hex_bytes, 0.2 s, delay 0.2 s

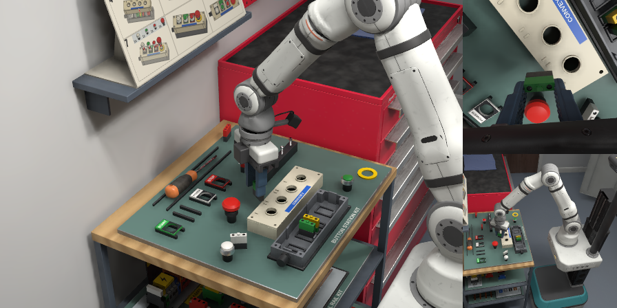R 26 905 1274, -1 100 1, 46 1 -89, 33. Base. Camera 1799, -2 54 84, 100 3 0

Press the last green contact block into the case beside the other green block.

834A487CC7EA7FE5A3FFF800800800
